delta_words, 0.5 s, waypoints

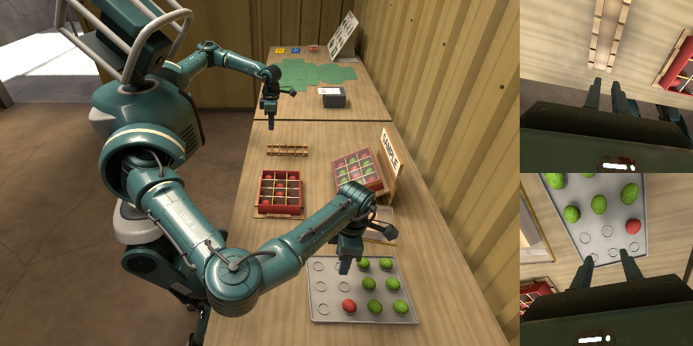R 179 636 442, -1 100 -1, -9 -1 -100, 47. L 24 605 1073, -1 100 -1, -9 -1 -100, 20. Base. Camera 746, -2 62 78, 100 4 0

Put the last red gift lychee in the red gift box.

R right 13 down 41 near 68 tipaway 0 L right 0 B500500500
